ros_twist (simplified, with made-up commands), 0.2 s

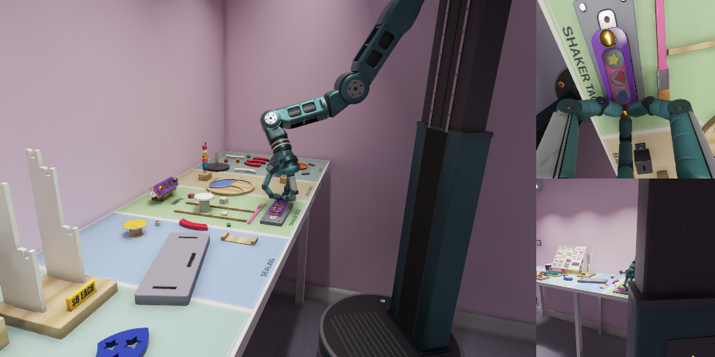R 447 11 28, 0 -1 -100, 37 -93 1, 11, tips 0 -14 136, 11 7 136, -12 7 136. Base. Camera 710 1042 428, -20 -93 -30, -98 20 3

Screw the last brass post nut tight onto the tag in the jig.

twist: {linear: {x: 0.000, y: 0.002, z: 0.001}, angular: {x: 0.02, y: -0.02, z: -1.43}}
gripper: {position: 0.000}
thumb: {thumb_x: 0.000, thumb_y: 0.000, thumb_z: 0.000}
index: {index_x: 0.000, index_y: 0.000, index_z: 0.000}
middle: {middle_x: 0.000, middle_y: 0.000, middle_z: 0.000}
cmd_vel: {linear: {x: 0.000, y: 0.000}, angular: {z: 0.00}}
